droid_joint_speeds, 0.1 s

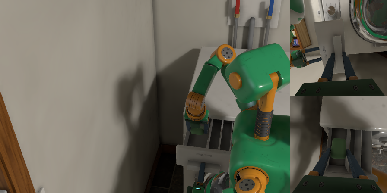R joints -37 145 54 131 117 -89 -14, 269 -212 842, 1 -41 -91, -100 1 -1, 52. L joints 70 31 -136 111 -112 -42 -109, 232 -90 755, 2 -100 -1, 0 1 -100, 24. Torso joints 622. Camera 133 900 1827, 23 -77 -59, -97 -25 -6

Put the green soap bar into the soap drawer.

[-0.32, 0.12, -0.23, 0.16, -0.39, 0.36, 0.30, 0.40, 0.00, 0.00, 0.00, 0.00, 0.00, 0.00, 0.00, 1.00, 0.000]
